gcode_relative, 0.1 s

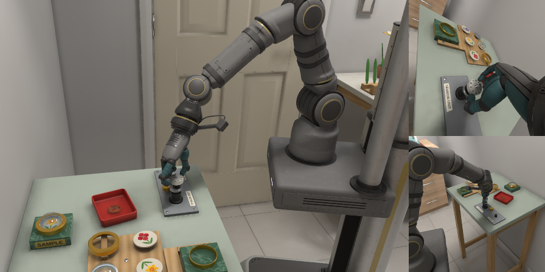R 423 279 881, -3 1 -100, 50 87 0, 23, tips 14 15 90, 14 64 91, 5 37 55. Base. Camera 314 1001 1368, 6 -89 -45, -100 -8 4

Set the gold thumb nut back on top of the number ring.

G91 G1 X0.1 Y0.1 Z9.3 A-0.3 B-0.5 C0.0 S29.9
M100 (thumb) 0.8 -0.5 -0.9
M100 (middle) 0.0 0.0 1.4
